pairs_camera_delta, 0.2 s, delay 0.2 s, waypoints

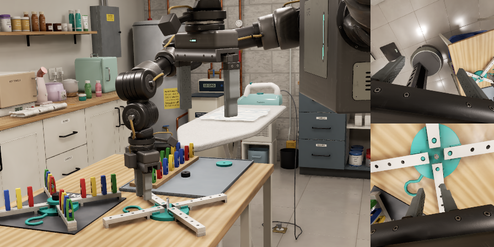R -110 184 1306, 2 98 18, 53 14 -84, 33. L 36 -30 818, 4 98 18, -58 -12 80, 110. Base. Camera 469, -3 -98 -17

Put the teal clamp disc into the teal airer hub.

R: position x=+50 y=-27 z=+87 rotation rx=-0.5 ry=-15.8 rz=-3.2 grip=+40 | L: position x=+1 y=-1 z=+1 rotation rx=-0.2 ry=+0.6 rz=+0.3
